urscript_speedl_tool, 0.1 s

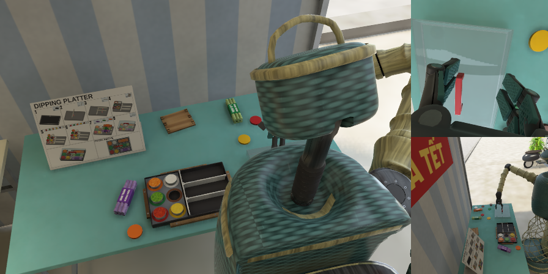R 249 1102 961, -2 100 0, -1 0 100, 75. Base. Camera 2039, -2 74 67, 100 3 0

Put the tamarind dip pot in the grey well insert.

speedl(in_tool([-0.234, 0.176, 0.009, 0.00, 0.01, -0.26]), a=5)
rq_move(84)
set_base([0.000, 0.000, 0.00])
